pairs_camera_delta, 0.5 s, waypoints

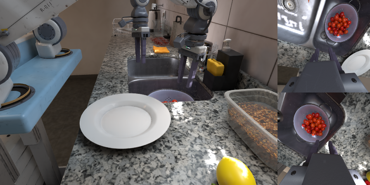R 165 -38 626, -7 86 51, 60 45 -67, 32. L 8 -144 771, 2 95 32, 52 27 -81, 32. Camera 506, -2 -88 -48

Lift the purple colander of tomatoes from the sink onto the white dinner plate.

R: position x=+55 y=+73 z=+64 rotation rx=+1.7 ry=-11.6 rz=-5.5 | L: position x=+54 y=+113 z=+52 rotation rx=-5.3 ry=-12.8 rz=-6.1
